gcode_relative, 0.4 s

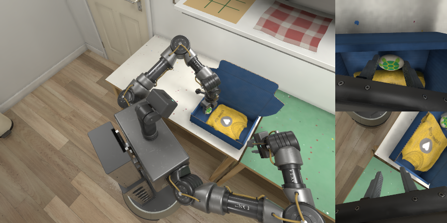R 463 -269 171, 7 29 -95, 30 91 30, 40. L 487 71 34, 6 -4 -100, 99 14 5, 55. Base. Camera -57 -320 1060, 27 43 -86, 84 -54 -1

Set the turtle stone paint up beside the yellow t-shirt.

T2 G91 G1 X0.2 Y-0.2 Z-10.6 A0.0 B0.0 C0.0 S45.5
